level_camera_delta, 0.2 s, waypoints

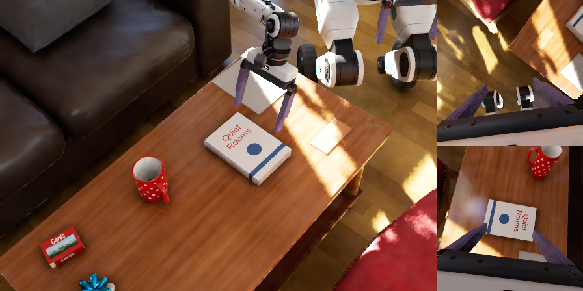R 49 1083 889, -23 94 -26, -74 0 67, 128. L 443 969 1043, 0 100 0, -100 0 -5, 128. Camera 1653, -4 81 59, 100 5 0

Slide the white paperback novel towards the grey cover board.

R509479510501500500500 L500500500
